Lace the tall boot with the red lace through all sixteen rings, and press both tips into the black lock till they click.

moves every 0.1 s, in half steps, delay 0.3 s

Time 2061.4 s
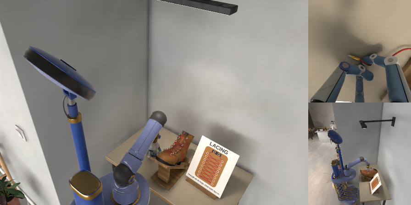C536 R505848571500600500552500415019t500524606i513507632m487507632e509724519

Rt500501500
R501502498t500501501
hold
R500500500t500499498
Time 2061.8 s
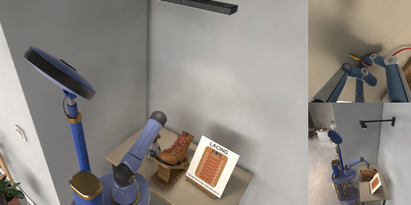C536 R505848571500600500552500415022t500527600i513507632m487507632e509724519

Rt500499499
Rt500499499
Rt500500498
Rt500500499
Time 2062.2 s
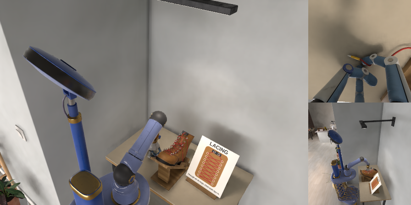C536 R505849571500600500552500415022t500527599i513507632m487507632e509724519

hold
Rt500500501
R500500500t500500501
R500502500t500501502
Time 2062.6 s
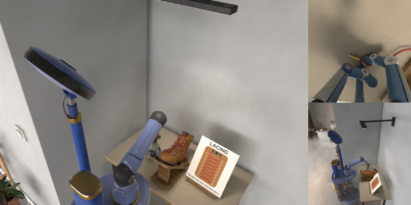C536 R505849571500600500552500415021t500527598i513507632m487507632e509724519

hold
Rt500500498
Rt500499499
hold
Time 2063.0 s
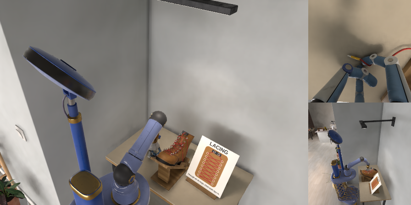C536 R505849571500600500552500415022t500528600i512507632m487507632e509724520

Rt500499499
Rt500500499
Ri497498501m504498501
Rt500501501
Ri496498501
Rt500501502i496498500m504499500
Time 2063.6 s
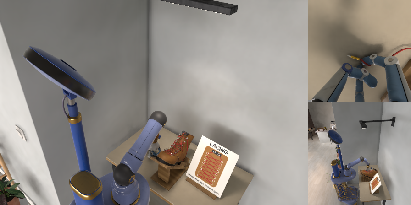C536 R505849571500600500552500415021t500527597i512507632m487507632e509724520

Ri496498500m504499500
Rt500499499i496498500m504499500
Rt500499499m503499500
hold
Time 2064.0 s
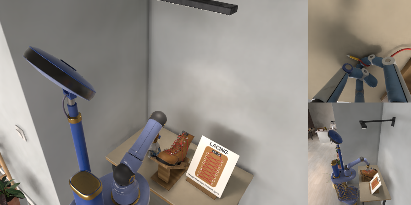C536 R505849571500600500552500415015t500528599i508505633m492505633e509724519

Rt500499499
Rt500500499
Rt500501500
Rt500501501
R500502500t500500502
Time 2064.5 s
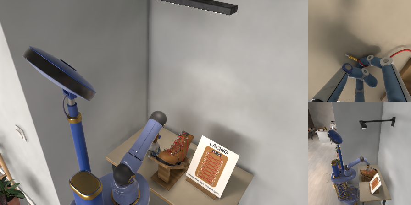C536 R505849571500600500552500415012t500527598i507504633m493504633e509724519

Rt500485521i499500499m500499499
R502500501t500463532i505503499m496502499
R503498503t500460529i510506499m492504499
R504498506i508505500
R505500509
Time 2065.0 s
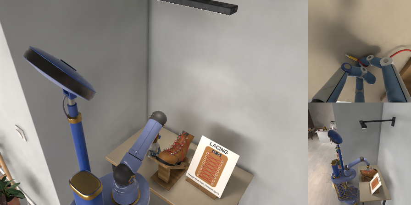C536 R505849571500600500552500415002t500507621i509504633m491504633e509724519

R501500512t500493502
R499500513
R494500513
R492500512
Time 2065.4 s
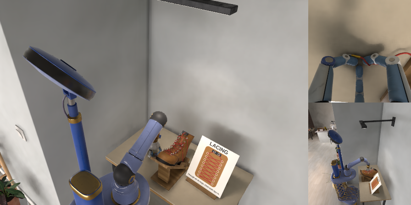C536 R506848573500600500552500415017t500484632i515509633m485508632e510725520

R495500511
R496500509
hold
hold
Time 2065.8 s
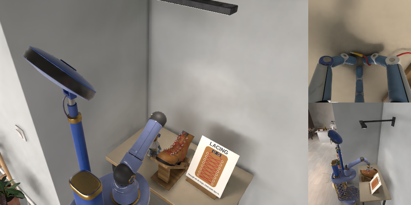C536 R504849576500600500552500415018t500483632i515509633m485508632e509726521

hold
hold
Rt500504504
hold
